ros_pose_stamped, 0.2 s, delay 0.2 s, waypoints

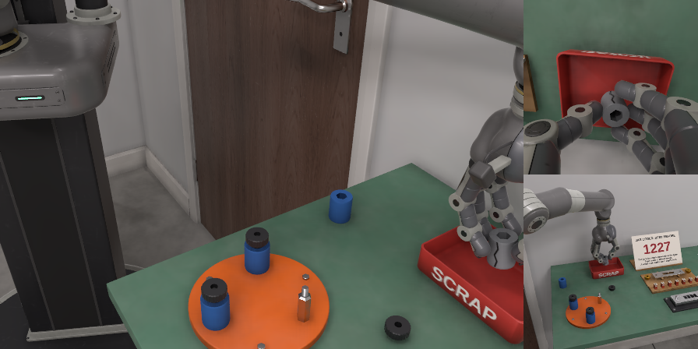R 418 690 882, 0 7 -100, -89 -45 -3, 28, tips 0 -21 175, 30 13 176, 0 30 179, -30 12 176. Base. Camera 881 323 1315, -82 11 -56, 13 99 1
pose: {position: {x: 0.4180, y: 0.6900, z: 0.8824}, orientation: {x: -0.851, y: 0.525, z: 0.017, w: 0.030}}
gripper: {position: 0.0283}
thumb: {thumb_x: 0.0000, thumb_y: -0.0214, thumb_z: 0.1749}
index: {index_x: 0.0303, index_y: 0.0131, index_z: 0.1760}
middle: {middle_x: 0.0000, middle_y: 0.0303, middle_z: 0.1792}
ring: {ring_x: -0.0303, ring_y: 0.0119, ring_z: 0.1761}
base: {forward: 0.0000, left: 0.0000, turn_left: 0.000}

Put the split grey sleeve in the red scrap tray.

pose: {position: {x: 0.4164, y: 0.6906, z: 0.8498}, orientation: {x: -0.848, y: 0.529, z: 0.018, w: 0.020}}
gripper: {position: 0.0141}
thumb: {thumb_x: 0.0000, thumb_y: -0.0116, thumb_z: 0.1707}
index: {index_x: 0.0303, index_y: 0.0130, index_z: 0.1760}
middle: {middle_x: 0.0000, middle_y: 0.0134, middle_z: 0.1743}
ring: {ring_x: -0.0303, ring_y: 0.0118, ring_z: 0.1762}
base: {forward: 0.0001, left: 0.0000, turn_left: -0.001}
